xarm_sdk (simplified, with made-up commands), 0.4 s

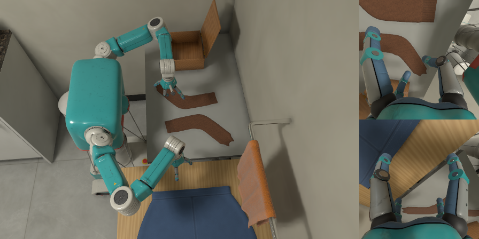R 392 -353 142, 0 0 -100, 0 100 0, 126, tips 0 -73 123, 72 0 123, 0 72 123, -72 0 123. L 388 50 174, 0 0 -100, -55 -84 0, 40, tips 0 17 124, 88 0 115, 0 -36 123, -88 0 115. Camera 379 -842 1429, 4 50 -87, 100 -8 -1
right.set_servo_cartesian([391.9, -353.0, 142.2, 179.9, 0.0, -180.0])
right.set_gripper_position(850)
right.move_thumb(0.0, -72.5, 123.2)
right.move_index(72.4, 0.0, 123.3)
right.move_middle(0.0, 72.4, 123.3)
right.move_ring(-72.4, 0.0, 123.3)
left.set_servo_cartesian([387.8, 49.9, 174.4, -179.8, 0.1, -33.3])
left.set_gripper_position(268)
left.move_thumb(0.0, 16.9, 123.6)
left.move_index(87.6, 0.0, 114.8)
left.move_middle(0.0, -36.3, 123.0)
left.move_ring(-87.6, 0.0, 114.8)

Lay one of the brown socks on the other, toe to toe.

right.set_servo_cartesian([379.1, -395.7, 142.3, 179.8, 0.0, -180.0])
left.set_servo_cartesian([378.8, 4.8, 144.0, -179.7, -0.1, -53.9])
left.set_gripper_position(270)
left.move_thumb(0.0, 17.3, 123.9)
left.move_index(87.8, 0.0, 115.1)
left.move_middle(0.0, -36.4, 123.0)
left.move_ring(-87.8, 0.0, 115.1)
